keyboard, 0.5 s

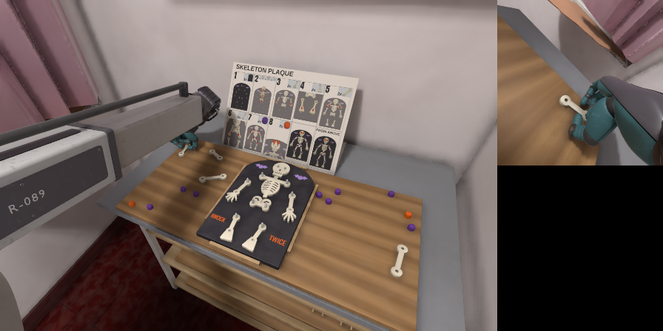R -266 607 798, 0 100 -1, -96 0 30, 5, tips 18 30 104, 18 65 105, 7 36 87, -8 31 78, -18 32 70. Base. Camera 1382, -4 66 75, 100 6 0

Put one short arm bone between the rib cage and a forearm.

> f5 x5 thumb 0 6 0 index 1 -7 -1
